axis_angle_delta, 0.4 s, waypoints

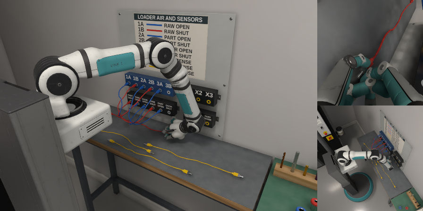R 603 -59 904, 24 75 -62, 95 -4 31, 18, tips 0 -12 144, -14 4 120, 15 22 108, -6 10 149, 20 7 92. Base. Camera -322 -642 1646, 73 51 -46, 56 -83 -4

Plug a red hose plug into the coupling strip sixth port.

position: -5.4 -12.8 0.1; rotation: -0.14 0.10 -0.99 9.5; gripper: 0.3; thumb: 0.0 0.7 -0.5; index: -0.1 0.1 -0.2; middle: 0.0 0.0 0.0; ring: 0.5 -1.2 -0.7; little: 0.0 0.0 0.2
base: 0.0 0.0 0.0
